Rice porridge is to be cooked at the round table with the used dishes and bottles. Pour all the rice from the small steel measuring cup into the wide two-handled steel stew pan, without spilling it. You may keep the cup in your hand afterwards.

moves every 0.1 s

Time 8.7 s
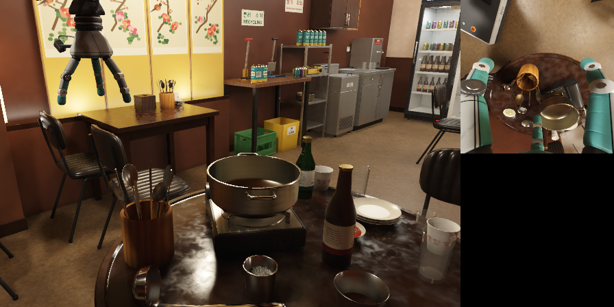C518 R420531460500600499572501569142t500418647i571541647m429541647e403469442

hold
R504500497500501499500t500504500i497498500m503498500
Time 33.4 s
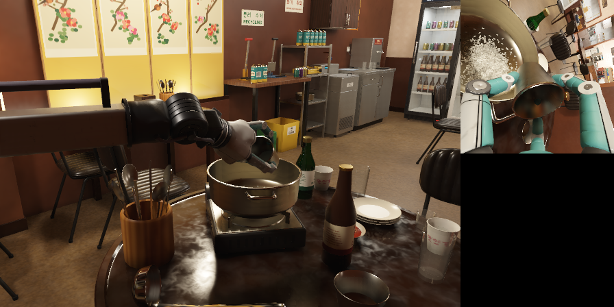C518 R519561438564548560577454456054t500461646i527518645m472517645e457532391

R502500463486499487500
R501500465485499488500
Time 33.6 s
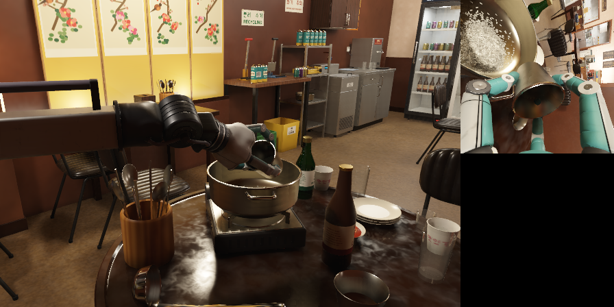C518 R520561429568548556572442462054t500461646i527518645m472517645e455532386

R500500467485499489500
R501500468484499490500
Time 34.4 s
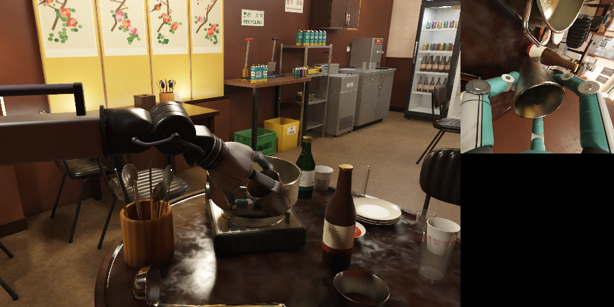C518 R520571407569563534567426502054t500461646i527518645m472517645e454532378

R498525492486497513500
R498525494486497514500
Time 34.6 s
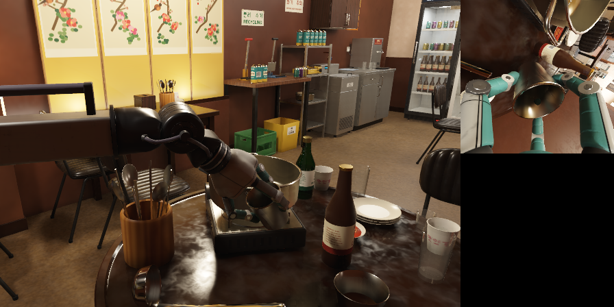C518 R520577405562573529573433511054t500461646i527518645m472517645e458532380

R498523495487497515500
R498521495489496516500
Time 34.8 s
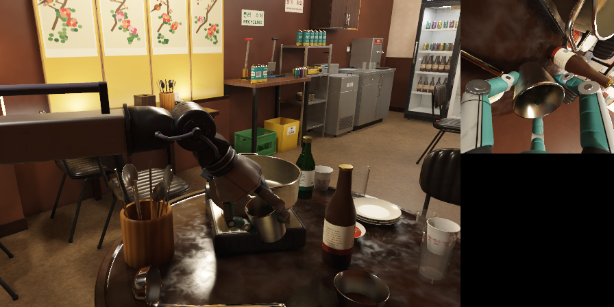C518 R519582404554581522580442519054t500461646i527518645m472517645e463532382

R498519496490496516500
R498517497490497515500
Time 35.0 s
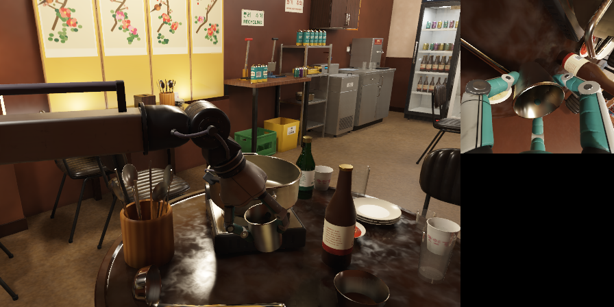C518 R518587402543589517585454526054t500461646i527518645m472517645e468532384

R498513499492497513500
R499509499494498511500
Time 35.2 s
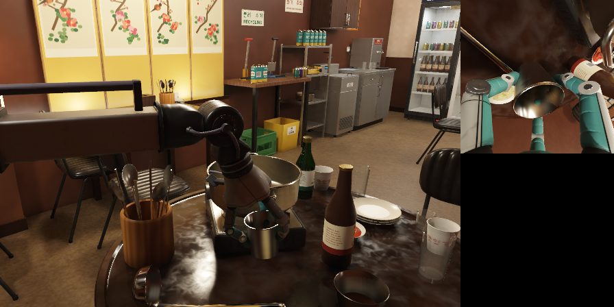C518 R518590402534593512588464530054t500461646i527518645m472517645e473532387

R499505499497499507500
hold
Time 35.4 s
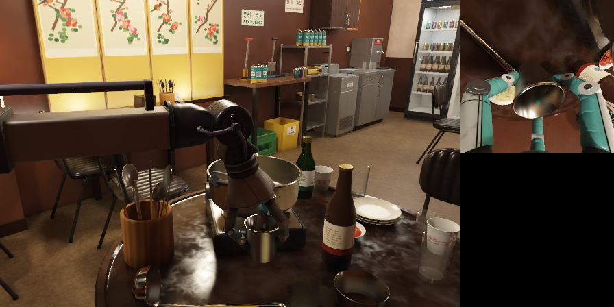C518 R517591402528595510590470532054t500461646i527518645m472517645e477532388

hold
hold
hold
